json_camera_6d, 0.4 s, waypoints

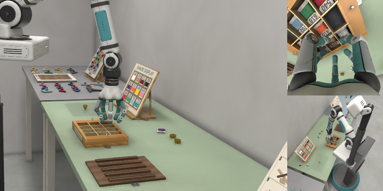R -143 99 1696, -6 97 22, 93 -3 37, 55, tips 0 -33 146, 32 -10 146, 21 29 147, -22 30 147, -32 -10 146. Base. Camera 1394, 6 -98 -21
{"arm": {"position": [-0.143, 0.099, 1.696], "rotation": [-0.369, -0.221, 0.903, 0.928, -0.028, 0.372], "gripper": 0.055, "thumb": [0.000, -0.033, 0.146], "index": [0.032, -0.010, 0.146], "middle": [0.021, 0.029, 0.147], "ring": [-0.022, 0.030, 0.147], "little": [-0.032, -0.010, 0.146]}, "base": [0.000, 0.000, 0.000]}

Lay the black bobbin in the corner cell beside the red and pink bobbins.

{"arm": {"position": [-0.157, 0.059, 1.833], "rotation": [-0.474, -0.211, 0.855, 0.879, -0.049, 0.475], "gripper": 0.052, "thumb": [0.000, -0.034, 0.146], "index": [0.032, -0.010, 0.146], "middle": [0.020, 0.028, 0.147], "ring": [-0.020, 0.027, 0.147], "little": [-0.032, -0.010, 0.146]}, "base": [0.000, 0.000, 0.000]}
